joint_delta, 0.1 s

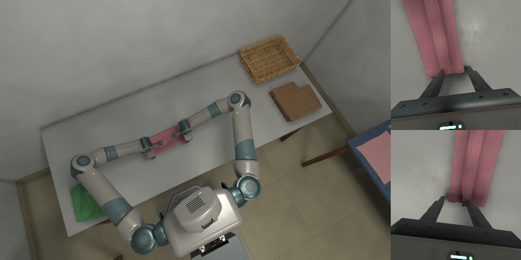R joints 92 28 -124 110 74 -57 -3, 546 -137 42, 7 1 -100, 100 1 7, 71. L joints 91 25 -123 110 74 -59 0, 539 112 42, 7 0 -100, -100 0 -7, 71. Torso joints 776. Base. Camera 105 32 1519, 29 -16 -94, -42 -91 3

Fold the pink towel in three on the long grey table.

R500501500504498499503500 L500500500503499499503500 B500500500
